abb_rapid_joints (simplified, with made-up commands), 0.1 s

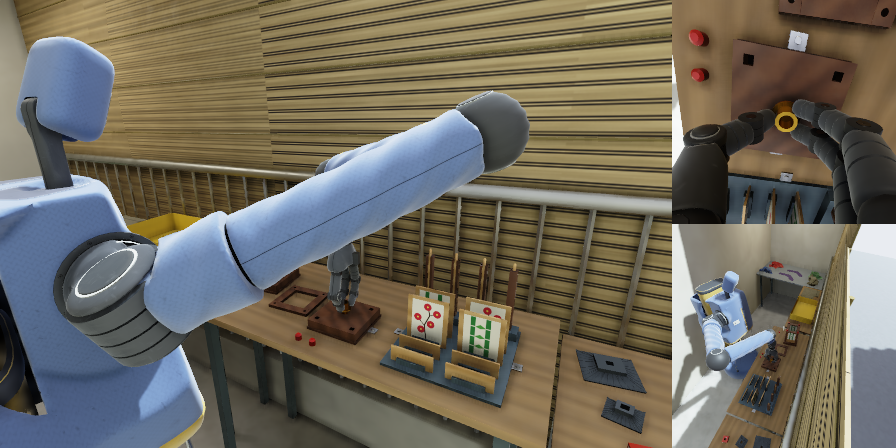R joints 116 32 -112 125 -72 13 161, 607 -104 62, 0 0 -100, 94 33 0, 17, tips 0 -21 176, 15 19 177, -15 19 177. Torso joints 502. Base. Camera -55 -762 595, 67 68 -31, 70 -71 -4
MoveAbsJ [115.8,32.5,-112.0,125.1,-71.5,13.3,161.2], v10, fine, tool0;
g_MoveTo 17.4;
Set_thumb [0.0,-20.9,176.5];
Set_index [15.2,18.9,177.3];
Set_middle [-15.2,19.1,177.3];
Set_torso [502.2];
Set_base [0.0,0.0,0.0];

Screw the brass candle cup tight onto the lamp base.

MoveAbsJ [116.4,32.3,-113.0,125.1,-70.6,13.5,146.8], v40, fine, tool0;
g_MoveTo 24.6;
Set_thumb [0.0,-25.5,176.0];
Set_index [15.2,24.0,177.4];
Set_middle [-15.2,24.8,177.5];
Set_base [-0.1,0.2,0.0];
